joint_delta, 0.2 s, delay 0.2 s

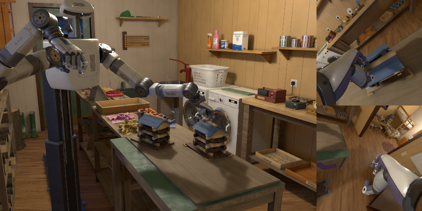R joints 15 77 27 118 81 -99 23, 420 -441 551, 0 0 -100, 100 0 0, 28, tips 16 17 107, 16 77 108, 6 44 74, -10 40 66, -21 39 59. L joints 49 11 -24 51 -8 -78 63, 727 301 198, -1 0 -100, -64 -77 1, 4, tips 18 -33 106, 18 -59 108, 7 -45 62, -10 -43 56, -22 -42 51. Torso joints 928. Base. Camera 1161 -1271 685, -42 88 -23, 90 43 0

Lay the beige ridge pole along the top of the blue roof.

R500499501500500499500499t500500500i500500499m500500499r500500500l500500500 L542499505407503559488496t500496498i501507497m500500500r500499500l500500500 B500500500
